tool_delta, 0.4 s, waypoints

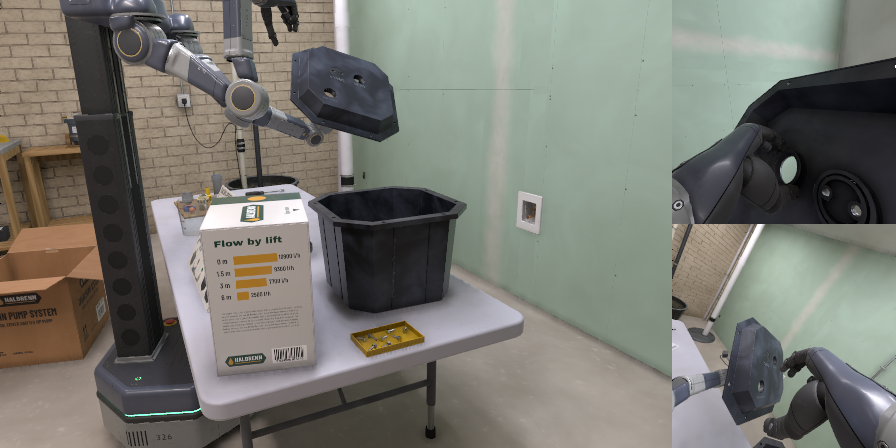R -142 -130 1477, 20 88 43, 51 -46 72, 69, tips 15 5 125, 24 89 126, 6 89 125, -10 40 67, -22 39 60. L 70 14 1753, 43 -70 -56, -71 12 -69, 44, tips 13 -18 124, 23 -77 125, 1 -76 125, -10 -43 56, -22 -42 51. Base. Camera 1107, -1 28 96, 100 4 0

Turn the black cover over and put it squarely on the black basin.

R500500500500500500501t500500500i500500500m500500500r500500499l500500500 L552531512496534504485t512445472i497527493m504530487r500500500l500500500
